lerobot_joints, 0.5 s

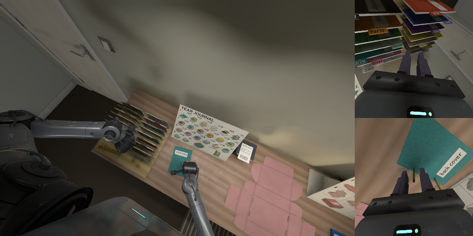R joints -11 4 -45 87 20 -75 63, 247 -23 54, 0 0 -100, 61 79 0, 32. L joints 5 69 -56 129 -44 -86 107, 283 385 242, 40 49 -77, -3 85 53, 20. Torso joints 754. Base. Head 29 68. Camera 210 27 982, 33 18 -93, 48 -88 0
{"right_j1.pos": -11.4, "right_j2.pos": 4.3, "right_j3.pos": -44.8, "right_j4.pos": 87.5, "right_j5.pos": 19.8, "right_j6.pos": -75.4, "right_j7.pos": 63.4, "right_grip.pos": 34, "left_j1.pos": 5.1, "left_j2.pos": 68.9, "left_j3.pos": -55.9, "left_j4.pos": 128.7, "left_j5.pos": -44.4, "left_j6.pos": -86.3, "left_j7.pos": 107.0, "left_grip.pos": 21, "t1.pos": 754.0, "forward.pos": 0.0, "left.pos": 0.0, "turn_left.pos": 0.0, "pan.pos": 28.6, "tilt.pos": 68.2}

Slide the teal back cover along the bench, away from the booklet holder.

{"right_j1.pos": -11.3, "right_j2.pos": 4.3, "right_j3.pos": -44.8, "right_j4.pos": 87.4, "right_j5.pos": 19.8, "right_j6.pos": -75.4, "right_j7.pos": 63.5, "right_grip.pos": 2, "left_j1.pos": 5.1, "left_j2.pos": 69.0, "left_j3.pos": -55.9, "left_j4.pos": 128.7, "left_j5.pos": -44.4, "left_j6.pos": -86.3, "left_j7.pos": 107.0, "left_grip.pos": 21, "t1.pos": 754.0, "forward.pos": 0.0, "left.pos": -0.2, "turn_left.pos": 0.0, "pan.pos": 28.6, "tilt.pos": 68.2}
